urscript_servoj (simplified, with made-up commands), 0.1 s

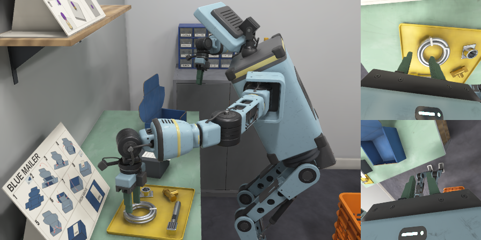R joints 140 77 -97 128 116 -78 56, 387 -267 180, 4 41 -91, -9 -91 -41, 30. L joints 118 79 -89 53 90 -90 -33, 421 736 73, -1 0 -100, -12 -99 0, 44. Torso joints 384. Base. Camera 63 1674 751, 20 -91 -37, -98 -21 0
right: servoj([2.4415, 1.3459, -1.6883, 2.2258, 2.0199, -1.3585, 0.9809])
right: rq_move(187)
left: servoj([2.0517, 1.3820, -1.5593, 0.9277, 1.5646, -1.5690, -0.5717])
left: rq_move(154)
set_torso([0.384])
set_base([0.000, 0.000, 0.0000])

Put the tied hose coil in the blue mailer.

left: servoj([1.9682, 1.3844, -1.5677, 0.9310, 1.6071, -1.4852, -0.5719])
set_base([0.000, 0.000, -0.0002])
